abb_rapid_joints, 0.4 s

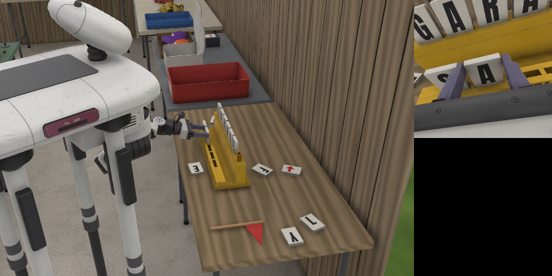R joints -87 50 76 73 60 51 80, 804 311 94, 83 -50 -25, -52 -86 -2, 58. Torso joints 678. Base. Camera -350 -1081 1120, 55 66 -51, 76 -65 -2
MoveAbsJ [-87.5,50.2,76.1,73.4,60.0,51.1,79.9], vmax, fine, tool0;
g_MoveTo 57.8;
Set_torso [678.2];
Set_base [0.0,0.0,0.0];

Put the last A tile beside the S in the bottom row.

MoveAbsJ [-91.3,51.0,77.6,77.3,60.4,52.2,75.8], vmax, fine, tool0;
g_MoveTo 57.9;
Set_base [0.1,0.0,0.0];
